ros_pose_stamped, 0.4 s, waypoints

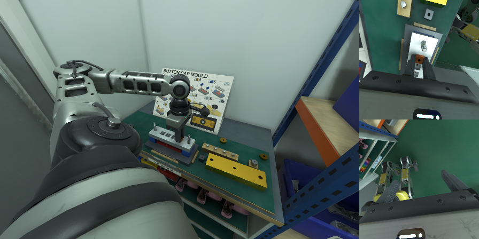R 199 -300 1052, 0 0 -100, 0 -100 0, 110. L 273 372 916, 0 1 -100, -86 -50 -1, 19. Base. Head 58 35. Camera 86 74 1250, 43 69 -58, 85 -53 0
right_pose: {position: {x: 0.1993, y: -0.2998, z: 1.0521}, orientation: {x: -1.000, y: 0.000, z: 0.000, w: 0.001}}
right_gripper: {position: 0.1100}
left_pose: {position: {x: 0.2732, y: 0.3719, z: 0.9161}, orientation: {x: -0.867, y: 0.498, z: -0.001, w: 0.004}}
left_gripper: {position: 0.0190}
base: {forward: 0.0000, left: 0.0000, turn_left: 0.000}
head: {pan: 1.014, tilt: 0.615}

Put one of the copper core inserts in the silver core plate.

right_pose: {position: {x: 0.1997, y: -0.2993, z: 1.0530}, orientation: {x: -1.000, y: 0.000, z: 0.000, w: 0.000}}
left_pose: {position: {x: 0.2724, y: 0.3724, z: 0.9151}, orientation: {x: -0.867, y: 0.498, z: 0.000, w: -0.001}}
left_gripper: {position: 0.0340}
head: {pan: 1.011, tilt: 0.615}
